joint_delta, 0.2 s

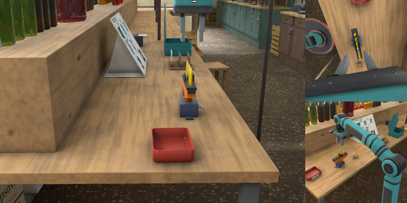R joints -5 1 79 0 99 83, 653 57 1141, 0 1 -100, 98 21 0, 44. Camera 575 1139 1290, 17 -93 -31, -98 -18 -1

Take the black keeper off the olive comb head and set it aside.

R501497525495478513500
